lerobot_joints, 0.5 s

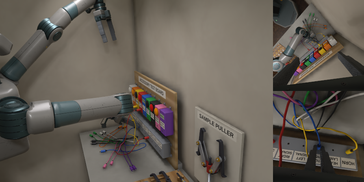R joints 85 8 -109 91 -148 90 -66, 759 -31 950, 76 -27 -58, 34 94 0, 12. L joints 138 -16 136 28 57 111 126, 697 89 1486, 13 -19 -97, 82 57 0, 128. Torso joints 753. Base. Camera -49 -1100 1572, 59 76 -28, 78 -62 -6
{"right_j1.pos": 85.1, "right_j2.pos": 8.4, "right_j3.pos": -109.2, "right_j4.pos": 91.3, "right_j5.pos": -147.7, "right_j6.pos": 89.7, "right_j7.pos": -65.8, "right_grip.pos": 10, "left_j1.pos": 137.6, "left_j2.pos": -16.3, "left_j3.pos": 135.6, "left_j4.pos": 27.6, "left_j5.pos": 56.9, "left_j6.pos": 110.6, "left_j7.pos": 126.0, "left_grip.pos": 100, "t1.pos": 753.1, "forward.pos": 0.0, "left.pos": 0.0, "turn_left.pos": 0.0}

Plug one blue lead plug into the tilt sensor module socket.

{"right_j1.pos": 85.0, "right_j2.pos": 8.3, "right_j3.pos": -109.2, "right_j4.pos": 90.6, "right_j5.pos": -147.5, "right_j6.pos": 89.1, "right_j7.pos": -66.2, "right_grip.pos": 0, "left_j1.pos": 136.9, "left_j2.pos": -15.9, "left_j3.pos": 135.7, "left_j4.pos": 26.2, "left_j5.pos": 57.0, "left_j6.pos": 110.8, "left_j7.pos": 126.7, "left_grip.pos": 100, "t1.pos": 753.0, "forward.pos": -0.4, "left.pos": 0.1, "turn_left.pos": 0.0}
